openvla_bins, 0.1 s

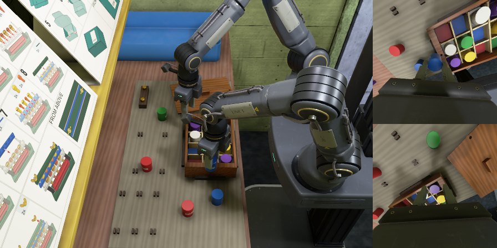R 6 -54 1309, 1 68 73, 47 -65 60, 41. L 79 111 1151, 1 69 73, 52 -62 59, 35. Base. Camera 1050, 0 -68 -73

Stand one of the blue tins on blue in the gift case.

113 125 131 128 108 109 95 119 113 141 128 128 128 2 128 128 128
